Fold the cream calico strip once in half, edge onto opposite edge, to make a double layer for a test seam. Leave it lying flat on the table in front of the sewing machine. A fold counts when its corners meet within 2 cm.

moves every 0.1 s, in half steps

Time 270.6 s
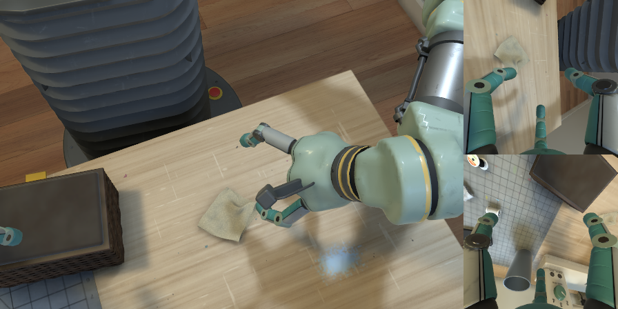C564 R433613263500600500597500523142t500418647i571541647m429541647e376567303 L511640315448577538437436545088t500552647i546474647m455474647e559590359

L553436531499476502500
L536454519500482500500
L519474511
L506486505
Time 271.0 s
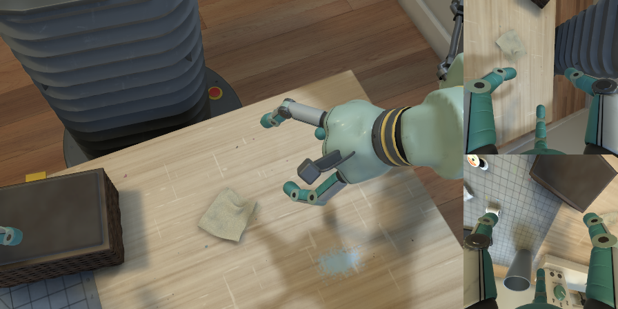C564 R433613263500600500597500523142t500418647i571541647m429541647e376567303 L517633318445577532433436538089t500552647i546474647m455474647e566587368

hold
hold
hold
hold
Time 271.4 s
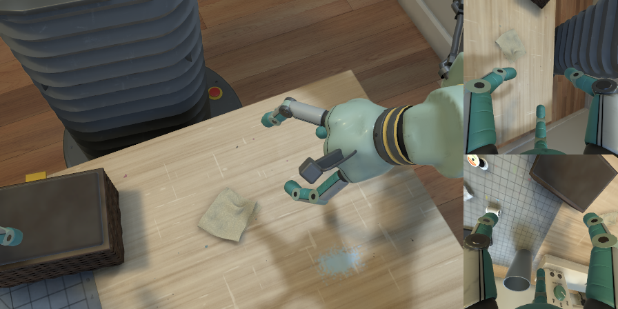C564 R433613263500600500597500523142t500418647i571541647m429541647e376567303 L517633318445577532433436538089t500552647i546474647m455474647e566587368

hold
hold
hold
hold
